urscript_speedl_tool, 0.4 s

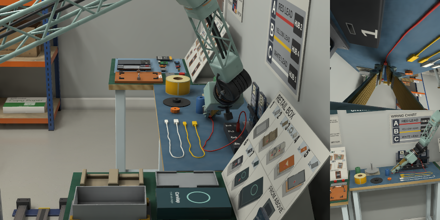R 188 711 1910, -12 59 80, -99 0 -15, 12. Camera 738, 1 35 94, 100 -2 0

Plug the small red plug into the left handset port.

speedl(in_tool([-0.022, -0.002, -0.021, -0.05, 0.05, -0.09]), a=5)
rq_move(255)
